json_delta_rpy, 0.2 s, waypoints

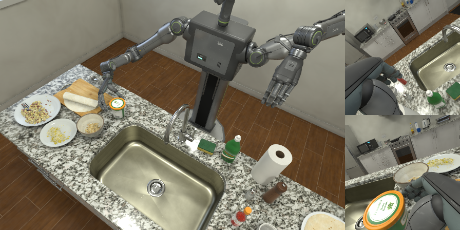R 654 -355 85, 14 81 -57, 99 -17 0, 104, tips 18 -5 148, 25 117 149, 5 117 149, -15 118 145, -33 118 125. L 443 406 468, 0 0 -100, -100 0 0, 114, tips 18 13 147, 25 -124 148, 5 -124 149, -15 -125 145, -33 -123 122. Camera 1261 377 1090, -57 -30 -77, -54 84 7

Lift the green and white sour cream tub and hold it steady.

{"right": {"position": {"x": 2.4, "y": 21.1, "z": -18.1}, "rotation": {"roll": -0.1, "pitch": 0.0, "yaw": 0.0}, "thumb": {"thumb_x": 0.1, "thumb_y": -0.5, "thumb_z": 0.1}, "index": {"index_x": -0.2, "index_y": 0.8, "index_z": 0.1}, "middle": {"middle_x": 0.0, "middle_y": -0.2, "middle_z": 0.0}, "ring": {"ring_x": -0.1, "ring_y": 0.3, "ring_z": 0.1}, "little": {"little_x": 0.0, "little_y": 0.8, "little_z": -0.5}}, "left": {"position": {"x": -0.2, "y": -0.1, "z": 0.1}, "rotation": {"roll": 0.0, "pitch": -0.1, "yaw": 0.0}}}
